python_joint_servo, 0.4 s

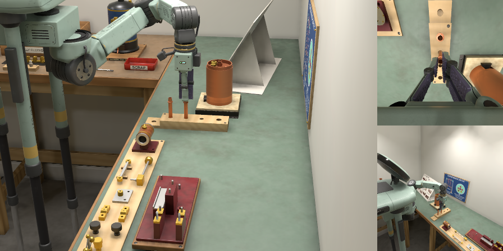R joints -58 109 70 120 63 96 113, 600 -47 108, 0 0 -100, 1 100 0, 9. Torso joints 611. Camera 852 -1664 783, -13 89 -43, 99 14 -1
arm.servo_j([-1.016, 1.907, 1.229, 2.101, 1.108, 1.677, 1.979])
arm.gripper.move(0.009)
torso.move(0.611)

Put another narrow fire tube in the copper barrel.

arm.servo_j([-1.010, 1.935, 1.182, 2.056, 1.065, 1.719, 1.992])
arm.gripper.move(0.000)
